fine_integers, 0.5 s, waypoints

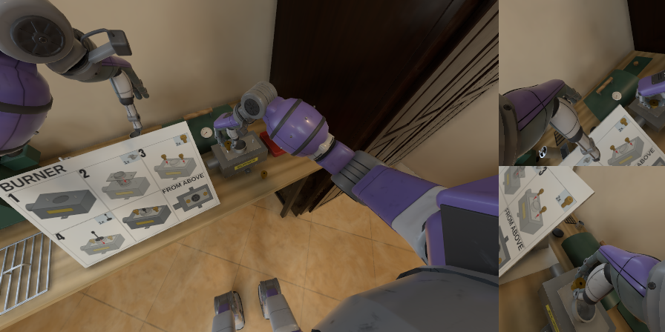R 519 -46 135, -1 0 -100, 69 72 0, 17, tips 15 29 124, 25 61 126, 6 60 125, -10 43 56. L 493 141 333, 0 0 -100, -100 0 0, 96, tips 15 12 123, 21 -106 124, 4 -106 125, -13 -107 122. Base. Head -14 56. Camera 116 -18 581, 54 -14 -83, -25 -97 0
51917,-4568,13461,-11722,-29077,41,1673,1534,2901,12412,2455,6104,12595,631,6043,12517,-987,4312,5568,49295,14064,33301,-22220,22200,16,9600,1511,1201,12308,2107,-10567,12423,401,-10622,12529,-1250,-10689,12155,0,0,0,-2525,9744

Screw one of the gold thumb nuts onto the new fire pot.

52838,-4395,12334,-11116,-29407,26,148,1850,4801,11810,2246,5023,12254,588,5205,12130,-984,4331,5542,49284,14074,33298,-22225,22209,9,9600,1511,1201,12308,2107,-10567,12423,401,-10622,12529,-1251,-10689,12155,10,4,1,-2519,9737
